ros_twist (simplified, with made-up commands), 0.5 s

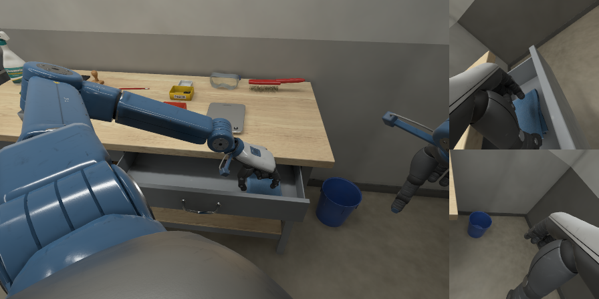R 699 83 1038, 0 0 -100, 100 0 0, 136, tips 21 -16 175, 30 148 177, 6 149 178, -18 150 173, -40 147 146. L 561 449 804, 8 2 -100, -81 58 -6, 57, tips 21 -13 177, 22 -121 178, 8 -62 105, -14 -57 94, -30 -56 84. Camera 109 70 1498, 46 59 -67, 79 -62 0

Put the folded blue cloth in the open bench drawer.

right_twist: {linear: {x: 0.000, y: 0.000, z: 0.000}, angular: {x: 0.00, y: 0.00, z: 0.00}}
right_gripper: {position: 0.136}
right_thumb: {thumb_x: 0.000, thumb_y: 0.000, thumb_z: 0.000}
right_index: {index_x: 0.000, index_y: 0.000, index_z: 0.000}
right_middle: {middle_x: 0.000, middle_y: 0.000, middle_z: 0.000}
right_ring: {ring_x: 0.000, ring_y: 0.000, ring_z: 0.000}
right_little: {little_x: 0.000, little_y: 0.000, little_z: 0.000}
left_twist: {linear: {x: 0.006, y: -0.009, z: -0.019}, angular: {x: -0.06, y: -0.04, z: 0.10}}
left_gripper: {position: 0.047}
left_thumb: {thumb_x: 0.000, thumb_y: -0.015, thumb_z: 0.000}
left_index: {index_x: 0.000, index_y: 0.017, index_z: 0.000}
left_middle: {middle_x: 0.000, middle_y: 0.000, middle_z: 0.000}
left_ring: {ring_x: 0.000, ring_y: 0.000, ring_z: 0.000}
left_little: {little_x: 0.000, little_y: 0.000, little_z: 0.000}
